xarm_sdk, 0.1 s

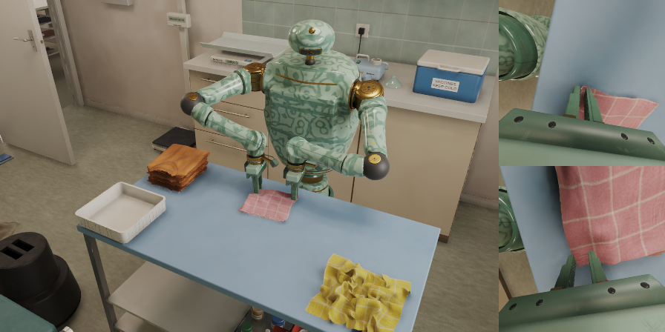R 357 -79 14, 3 8 -100, 99 16 4, 25. L 334 70 14, 4 1 -100, 99 16 4, 10. Base. Camera 1613 611 1001, -74 -43 -52, -49 87 -2
right.set_servo_cartesian([356.6, -79.2, 14.3, 177.5, -4.4, 99.4])
right.set_gripper_position(193)
left.set_servo_cartesian([334.0, 69.7, 14.4, 177.4, -0.3, 99.4])
left.set_gripper_position(75)
base.move(0.0, 0.0, 0.0)

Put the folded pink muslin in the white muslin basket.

right.set_servo_cartesian([354.0, -79.7, 11.9, 177.8, -4.3, 99.2])
right.set_gripper_position(223)
left.set_servo_cartesian([338.3, 70.8, 12.0, 177.4, -0.1, 99.9])
left.set_gripper_position(52)
base.move(-0.1, 0.0, 0.0)
